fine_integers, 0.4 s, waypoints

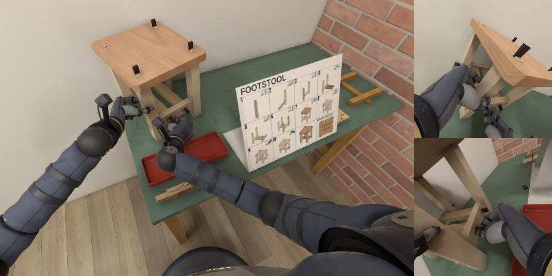R 621 -8 82, 83 34 -44, 38 -93 -1, 0, tips 15 38 123, 17 52 126, 6 44 64, -10 43 57, -22 42 51. L 619 65 182, 43 -80 -42, -88 -47 0, 18, tips 15 -24 124, 15 -69 125, 6 -45 63, -10 -43 56, -22 -42 51. Base. Head -14 54. Camera 122 -17 626, 58 -14 -80, -24 -97 0
62054,-775,8159,-24602,-4766,-15248,0,1516,3847,12347,1659,5221,12551,621,4443,6363,-1021,4263,5668,-2156,4176,5123,61868,6523,18186,19405,-11625,12427,1785,1493,-2409,12397,1492,-6872,12524,649,-4516,6267,-1030,-4299,5593,-2203,-4166,5094,0,0,0,-2378,9351

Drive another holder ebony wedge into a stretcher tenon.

62498,-500,8138,-24592,-4776,-15256,16,2034,6944,10689,2349,1989,10660,619,4467,6381,-1028,4264,5609,-2106,4194,5095,61809,6518,18185,19394,-11635,12423,236,1610,-5024,11585,1929,-3993,11473,651,-4519,6259,-1066,-4250,5557,-2161,-4165,5087,-5,-1,-2,-2375,9351
